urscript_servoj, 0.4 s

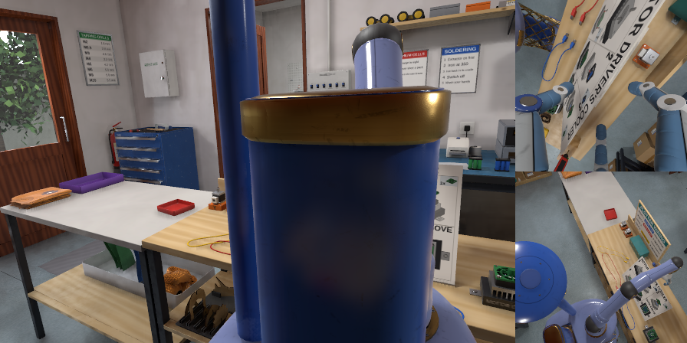R joints -15 41 -11 58 8 92 6, 584 90 291, -17 0 -99, 99 -1 -17, 89, tips 0 -53 146, 46 26 147, -46 26 147. Torso joints 579. Base. Camera -402 -69 485, 84 49 -24, 49 -87 -6
servoj([-0.2577, 0.7200, -0.1965, 1.0037, 0.1429, 1.5975, 0.0992])
rq_move(95)
set_thumb([0.000, -0.053, 0.146])
set_index([0.046, 0.026, 0.147])
set_middle([-0.046, 0.026, 0.147])
set_torso([0.579])
set_base([0.000, 0.000, 0.0000])

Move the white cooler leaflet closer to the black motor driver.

servoj([-0.2721, 0.7278, -0.1927, 1.0815, 0.1462, 1.5121, 0.1137])
rq_move(94)
set_index([0.045, 0.026, 0.147])
set_middle([-0.045, 0.026, 0.147])
